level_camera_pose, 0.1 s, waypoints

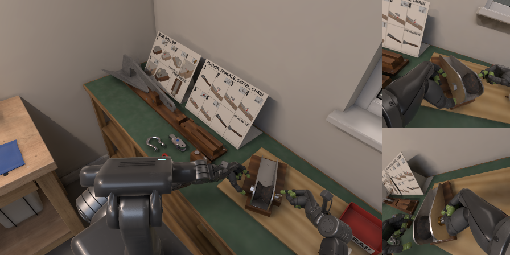R 358 834 528, -75 41 53, 65 26 72, 0, tips 21 44 80, 18 48 125, 6 44 75, -10 40 66, -22 39 59. L 220 832 570, 70 65 -29, -38 -1 -93, 45, tips 15 -5 124, 15 -87 125, 6 -44 74, -10 -41 66, -22 -39 60. Base. Camera 941, 1 69 73, 100 -1 0
R590708382425541553565526572000t500500500i500500500m500500500r500500500l500500500 L555708393570565471462499407045t500500500i500500500m500500500r500500500l500500500 B500500500

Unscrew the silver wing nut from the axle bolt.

R589708382t500500499i500500499m500500499 L558711392570565470461500408032t500493500i500506500l500501500 B500499500
